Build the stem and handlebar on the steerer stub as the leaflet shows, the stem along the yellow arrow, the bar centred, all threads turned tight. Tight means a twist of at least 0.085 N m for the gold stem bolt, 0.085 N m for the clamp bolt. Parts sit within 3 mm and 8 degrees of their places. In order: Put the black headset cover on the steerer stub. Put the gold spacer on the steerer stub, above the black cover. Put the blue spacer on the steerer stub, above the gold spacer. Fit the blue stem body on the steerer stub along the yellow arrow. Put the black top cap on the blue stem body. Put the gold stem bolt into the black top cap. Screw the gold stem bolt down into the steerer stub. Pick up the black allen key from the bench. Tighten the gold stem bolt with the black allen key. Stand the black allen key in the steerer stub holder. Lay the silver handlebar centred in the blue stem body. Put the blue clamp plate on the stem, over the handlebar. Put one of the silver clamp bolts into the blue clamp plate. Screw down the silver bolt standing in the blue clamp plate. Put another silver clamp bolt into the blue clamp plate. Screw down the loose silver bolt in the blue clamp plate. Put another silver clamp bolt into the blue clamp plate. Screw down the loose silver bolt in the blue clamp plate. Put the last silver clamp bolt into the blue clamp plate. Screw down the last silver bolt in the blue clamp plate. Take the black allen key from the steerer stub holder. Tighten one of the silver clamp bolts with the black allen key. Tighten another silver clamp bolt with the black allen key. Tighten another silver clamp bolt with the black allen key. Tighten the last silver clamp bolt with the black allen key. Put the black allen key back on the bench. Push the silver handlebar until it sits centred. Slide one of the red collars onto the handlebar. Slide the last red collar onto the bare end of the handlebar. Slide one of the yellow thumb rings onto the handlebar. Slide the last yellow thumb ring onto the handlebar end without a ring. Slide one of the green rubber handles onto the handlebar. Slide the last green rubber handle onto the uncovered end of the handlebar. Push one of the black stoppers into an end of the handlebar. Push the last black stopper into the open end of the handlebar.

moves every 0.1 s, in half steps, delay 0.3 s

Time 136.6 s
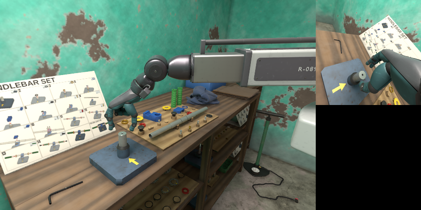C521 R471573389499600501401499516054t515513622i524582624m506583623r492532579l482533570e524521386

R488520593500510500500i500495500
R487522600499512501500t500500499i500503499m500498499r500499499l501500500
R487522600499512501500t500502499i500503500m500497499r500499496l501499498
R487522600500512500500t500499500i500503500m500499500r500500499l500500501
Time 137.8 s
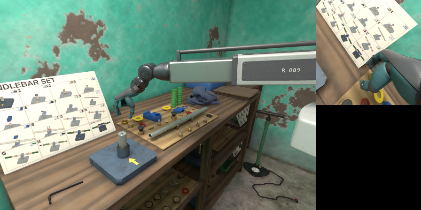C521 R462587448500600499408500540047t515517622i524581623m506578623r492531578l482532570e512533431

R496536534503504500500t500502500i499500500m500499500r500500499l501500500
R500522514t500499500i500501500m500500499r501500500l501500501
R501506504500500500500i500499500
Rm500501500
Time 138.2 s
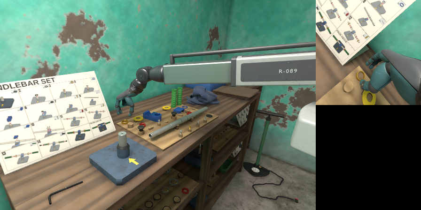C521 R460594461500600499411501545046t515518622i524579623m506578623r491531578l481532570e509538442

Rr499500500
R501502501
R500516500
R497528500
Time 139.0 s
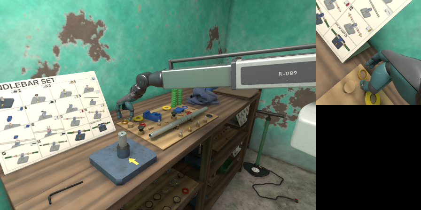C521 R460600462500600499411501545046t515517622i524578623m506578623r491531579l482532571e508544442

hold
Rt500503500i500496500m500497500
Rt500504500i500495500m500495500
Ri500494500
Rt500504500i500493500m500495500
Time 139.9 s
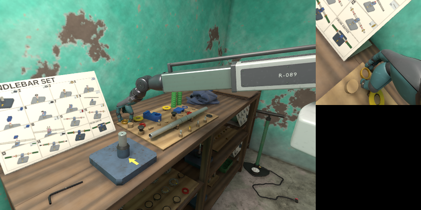C521 R460602462500600499411501545035t515521622i524570623m506572623r491531579l482532571e508546442

Rm500496500
Rm500495500
Rt501504499m501500500
Rt501510498i499497500m500499499r500499497l501500498
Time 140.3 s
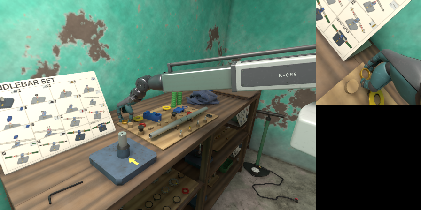C521 R460602462500600499411501545032t514520622i524567623m506567623r491531579l482532571e508546442

Rt501509499m500500499r501499496l502499497
Rt500506499m500498499l502499496
Ri500496499m500497499r500499496l502499496
Rr500499496
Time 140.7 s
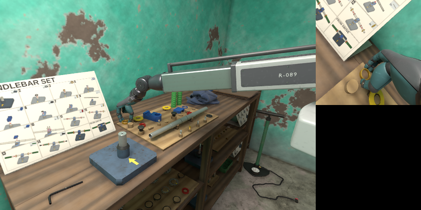C521 R460602462500600499411501545030t515522622i524567623m506567623r491531577l482532570e508546442

Rr500499496l501500498
Rt500506499r500499496l501500498
Rr500499496
R501490501l500501498
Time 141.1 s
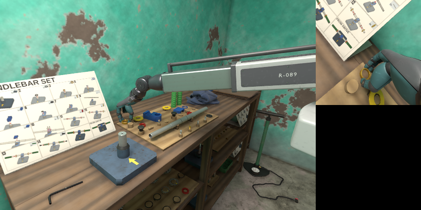C521 R460602462500600499411501545030t515522622i524567623m507567623r492530573l483530565e508546442

R501474501t501507499r500500497
R503460489m500497499l500501499
R507452469500496500500r500500497l501500499
R510452444500492500500
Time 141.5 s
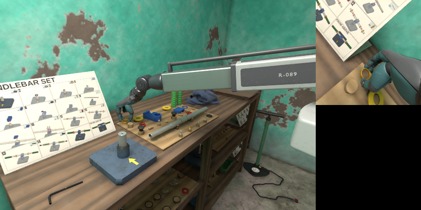C521 R460599462500600499411501545030t514522622i524567623m507567623r492529570l483531562e509544442

R513460420500490500500
R516464409500488500500t501508499i499496500m499496499r499500497l501500500
R516466406500488500500l501500499
R516466406497488500500i499495499
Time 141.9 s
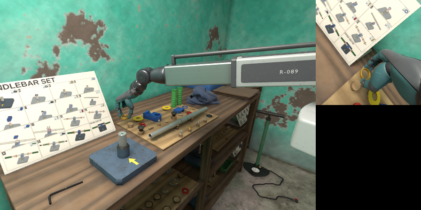C521 R462590450500600499409500541030t515522622i524567623m507567623r492529568l483531560e512535432

R516466406497488500500
R516466406499488499500
R515466404499488499500
R515466404497488500500
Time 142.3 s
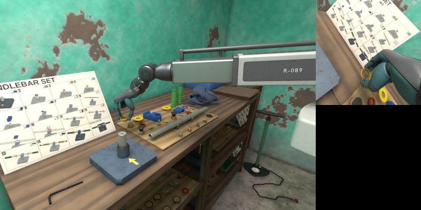C521 R465582428500600499405500533030t515522622i524566623m506567623r492529567l483531559e517529416

R516466406497486500500
R516466409499486499500
R516468409500488500500
R512484425499490501500
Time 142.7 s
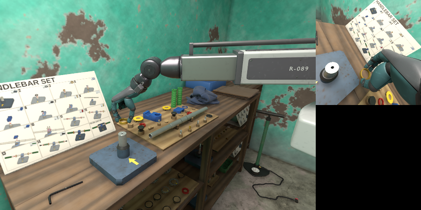C521 R468575407500600499403500523030t515522622i524566623m506566623r492529567l483531559e521522400

R507510455497494500500
R503522480
hold
hold
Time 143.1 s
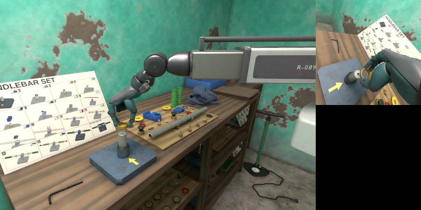C521 R471572390500600499401500516030t515522622i524566623m506566623r492529567l483531559e524520388

R500498503t500508498r500501498
hold
R499502501499498499500
R497508503494498497500
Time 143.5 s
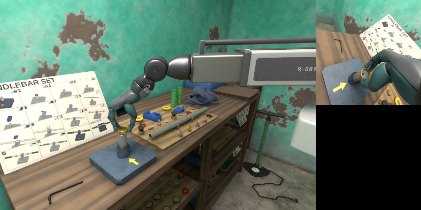C521 R471573389500600499401501516030t515522622i524566623m506566623r492529567l483531559e524521387

R496510504493500496500
R497508503
R500506503
R501506504
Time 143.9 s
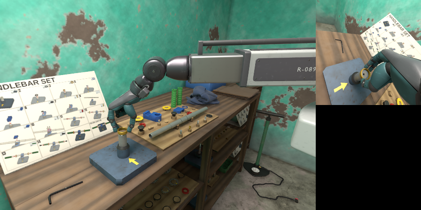C521 R470575389502600496401503515030t514522622i524566623m506566623r492529566l483531559e522522388

R501506504
hold
hold
hold
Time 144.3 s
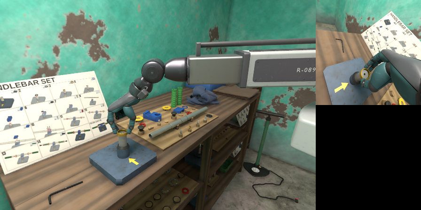C521 R470576389503600496401503516030t514522622i524566623m506566623r492529566l483531559e522523389

R500504503
R500510503
R500518503
R500526503
R500530503
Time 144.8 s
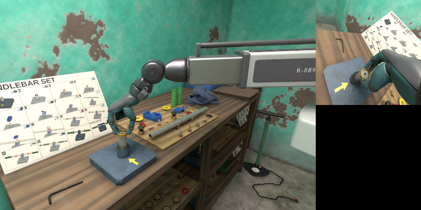C521 R470577389503600496401503516030t514522622i524566623m506566623r492529566l483531559e522523389

R500528503
R501524504
R501518504
R500510503
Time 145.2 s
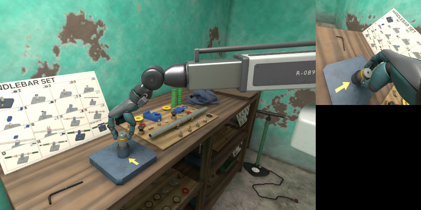C521 R470582389503600496401504516030t514521622i524566623m506566623r492529566l483531559e522528389

hold
hold
Rt500506499i500497500m500498500
Rt500502500i500499500m500499500r500500499l500500501
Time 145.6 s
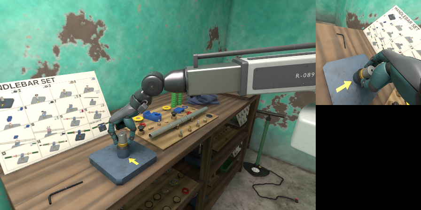C521 R470586389503600496401503516030t514521622i524566623m506566623r492529566l483531559e522531389

Rt500499500i500501500m500501500r500500499l501500500
Rr500500501l501500500
Rt500499500i500501500m500501500r499500500l501500500
Rt500499500i500501500m500502500r499500500l500500501
Rt500497500i500503500m500503500r500500499l500500501
Rt500494500i500509500m500509500r500500503l500500502
Rt500496500i500509500m500509500r500500505l501499505
Rt501499500r500500506l500501508
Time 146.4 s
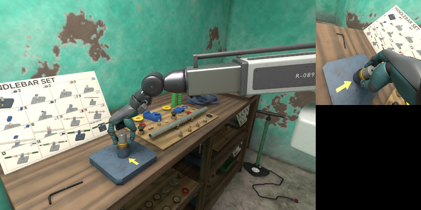C521 R470586389503600496401503516035t514519622i524568623m506569623r492529567l483530559e522531389

Rt501502500i500503500r500500505l500501506
Rr499501503l500501504
R501496501r499501503l500501502
R501482501l500501502
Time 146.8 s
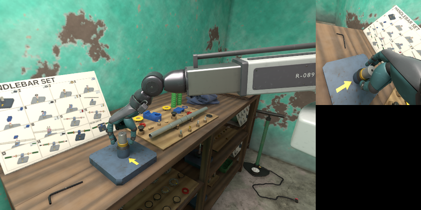C521 R470586389503600496401503516047t515516622i524577623m506577623r492529573l482531565e522531389

R500464503r500501502l500501502
R500450503r500501502l500501502
R501442504l500501502
R503446503l500501502
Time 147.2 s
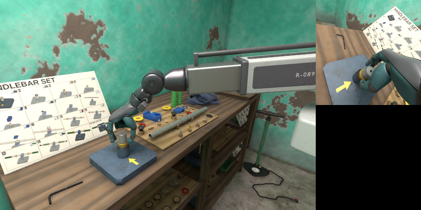C521 R470583389503600496401503516046t515517622i524578623m506578623r491530576l482532568e522528389

R501458501
R500476503
hold
hold
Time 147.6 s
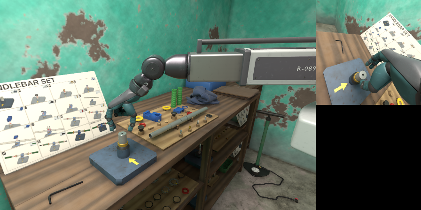C521 R470571389503600496401503516046t515517622i524578623m506578623r491531578l482532570e522519389

hold
Rt500499500i500502500
Rt500494501i498508500m500492497
Rt500484501i496517498m499479491
Rt500478500i495521496m500466476
Rt500481499i494518496m501468469
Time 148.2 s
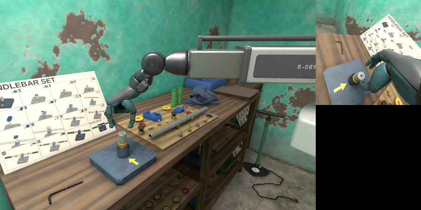C521 R470570389503600496401503516046t515517622i524579623m506577623r491531578l482533570e522518389

Rt500487498i495510497
hold
Rm500497494
Rm500499497
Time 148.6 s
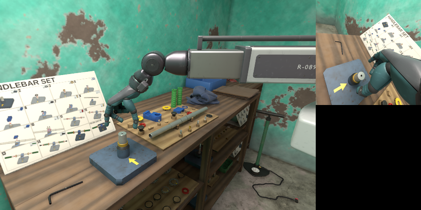C521 R470570389503600496401503516062t515495623i518601619m506541596r491531578l482533570e522518389

R508502514t500505500i500497501
R521506538503500500500t500508500i500494502
R535510561507498499500t500511500i500491502
R543514578510498499500t500510499i500492502
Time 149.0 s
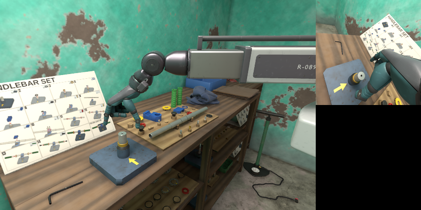C521 R470571389503600496401503515064t515491622i516603619m506536587r491531578l482533570e523518389

R549518588510498499500t500510494i500492501
R552518591510498499500t500511487i500491494
R552518591510498499500t500509487i499490489
R552518591511498500500i501490484
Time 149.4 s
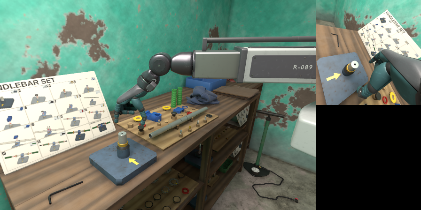C521 R478573404503600501401503515047t515503621i516594621m506536587r491531578l482533570e531521400

R551518589511498500500t501506495i501493490
R551516589510498499500t501505498i501496494
R549516591510498499500t500502500i500499500
R552518591510498499500t500504500i500496499m500499497r500499497l501499499
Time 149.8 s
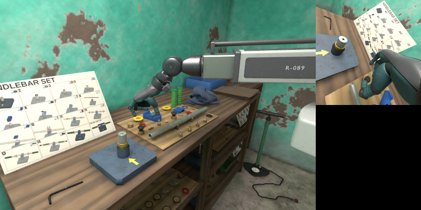C521 R490577423503600508401502513030t515514608i516581609m506536587r491531578l482533570e542524413

R552518591510498499500t500501499i500499499m499500500r500500499l500500501
R551518589511498498500t500503499i500499499m500500499r500500499l501500500
R551518589513498499500t500500499m500500502r500501501l500501502
R552518591511498500500l500500501
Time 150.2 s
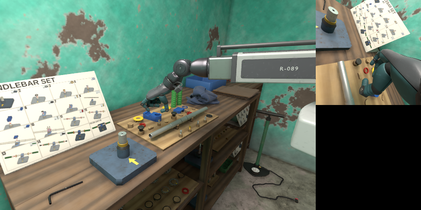C521 R501581443502599515401501511023t516519607i516577606m506536586r491531577l482532569e552528427

R552518591510498499500t500499500m500500501l500500501
R551518589510498499500
R551518589510498499500
R552518588510498499500
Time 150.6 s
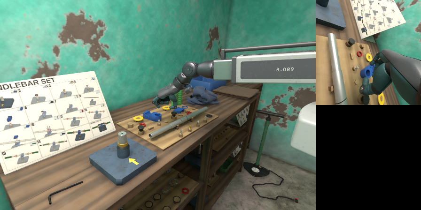C521 R511585460502597522400500509022t516520606i516577605m506536587r491532578l482532570e559531436

R551518589511498498500
R552518591513498499500
R552518591511498500500
R552518588510498499500
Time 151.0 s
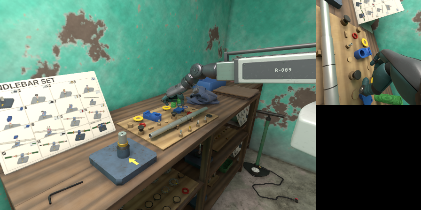C521 R524589482502595530400500507023t516519606i516577605m506536587r491532578l482532570e569536454

R551518589510498499500
R551518589510498499500
R541524576510498499500
R525532553
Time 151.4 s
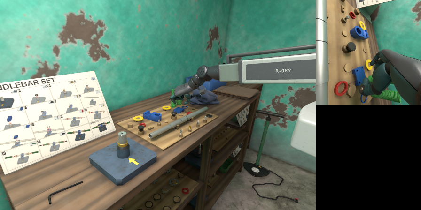C521 R534593500501593537400499505023t516519606i516577605m506536587r491532578l482532570e576539464

R512528530
hold
R501502501
hold
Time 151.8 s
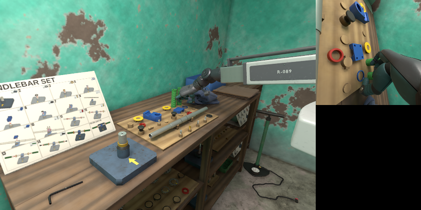C521 R543599517501591542400499503023t516519606i516577605m506536587r491532578l482532570e583546478

hold
R503514506
R502528511
R502532514
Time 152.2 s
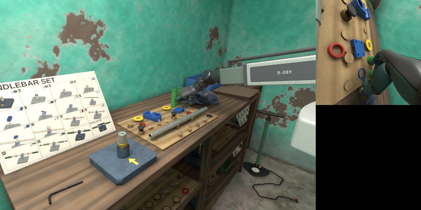C521 R543600517501591542400500504023t516519606i516577605m506536587r491532578l482532570e583546478

R501526513
R501516507
hold
Rt501501500i500498500
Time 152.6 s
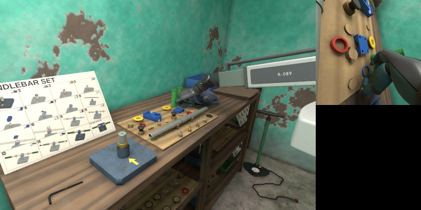C521 R543606520501591542400500504023t516519606i516577605m506536587r491532578l482532570e583551480

Rt501504499i500495500
hold
Ri501495500
Rt501503499i501495500
Rt501503499i501495500
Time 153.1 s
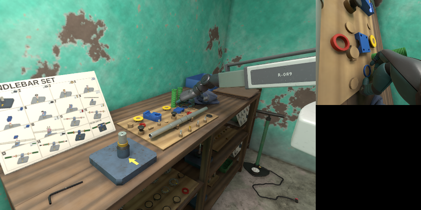C521 R543606520501591542400499504020t516521605i516576605m506536587r491532578l482532570e583551481

Ri501495500
Rt501503500i501495500
Rt500502500i500495500
Rt499499500i500499500
Rt500501499i501497498m500499498r500499497l501500498
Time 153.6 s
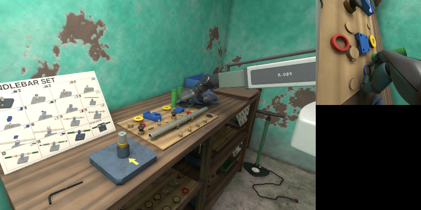C521 R543606520501591543400499504013t517526604i517572605m506536587r491532578l482532570e583551480

Rt500502499i501496498m500498496r500499496l502499496
Rt501503499i501495499m500498496r500499496
Rm500498496r500499496l501499496
Rm500498496r500499496l501499496
Rt500503499m500499496r500499496l501499496
